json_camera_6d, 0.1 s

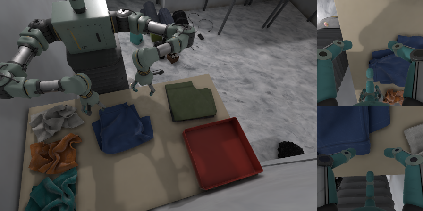R -357 10 886, -6 44 90, -95 -30 9, 64, tips 0 -40 146, 35 20 146, -35 20 147. L -77 -97 876, -5 44 89, 71 64 -28, 81, tips 0 48 147, 42 -24 147, -42 -25 147. Base. Camera 897, 5 -44 -90
{"right": {"position": [-0.357, 0.010, 0.886], "rotation": [-0.304, 0.847, -0.435, -0.951, -0.297, 0.087], "gripper": 0.064, "thumb": [0.000, -0.040, 0.146], "index": [0.035, 0.020, 0.146], "middle": [-0.035, 0.020, 0.147]}, "left": {"position": [-0.077, -0.097, 0.876], "rotation": [0.698, -0.627, 0.346, 0.715, 0.640, -0.282], "gripper": 0.081, "thumb": [0.000, 0.048, 0.147], "index": [0.042, -0.024, 0.147], "middle": [-0.042, -0.025, 0.147]}, "base": [0.000, 0.000, 0.000]}

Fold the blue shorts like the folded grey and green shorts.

{"right": {"position": [-0.342, 0.026, 0.913], "rotation": [-0.220, 0.869, -0.443, -0.974, -0.218, 0.056], "gripper": 0.065, "thumb": [0.000, -0.041, 0.146], "index": [0.035, 0.020, 0.146], "middle": [-0.035, 0.020, 0.146]}, "left": {"position": [-0.077, -0.097, 0.876], "rotation": [0.698, -0.627, 0.346, 0.715, 0.640, -0.281], "gripper": 0.081, "thumb": [0.000, 0.049, 0.146], "index": [0.042, -0.025, 0.147], "middle": [-0.042, -0.025, 0.147]}, "base": [0.000, 0.000, 0.000]}
